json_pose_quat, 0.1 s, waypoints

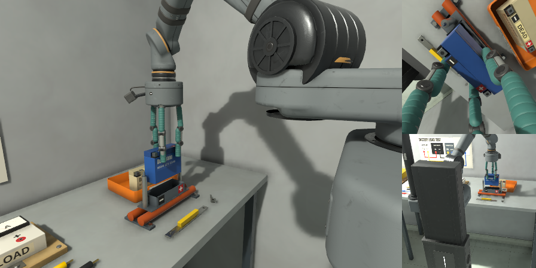R 588 -133 967, -1 1 -100, 100 0 -1, 56. Base. Camera 149 357 1167, 54 -82 -21, -84 -55 1
{"arm": {"position": [0.588, -0.133, 0.967], "rotation": [0.005, -0.706, -0.708, 0.000], "gripper": 0.056}, "base": [0.000, 0.000, 0.000]}

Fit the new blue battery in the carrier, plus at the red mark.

{"arm": {"position": [0.587, -0.134, 0.953], "rotation": [0.003, -0.706, -0.709, -0.001], "gripper": 0.047}}
